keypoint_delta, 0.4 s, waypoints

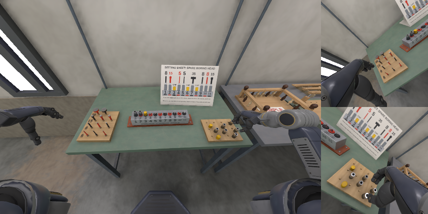R 425 487 329, -1 100 0, -5 0 100, 35, tips 15 22 124, 24 72 125, 6 72 125, -10 40 66, -22 39 59. L -439 360 235, 0 100 0, 0 0 -100, 96, tips 15 12 123, 21 -106 124, 4 -106 125, -13 -107 122, -28 -104 102. Base. Head 0 46. Camera 615, 0 72 70, 100 0 0

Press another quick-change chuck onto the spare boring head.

R522534496500500503501500494t500500500i500500500m500500500r500500500l500500500 L500500500 B500500500
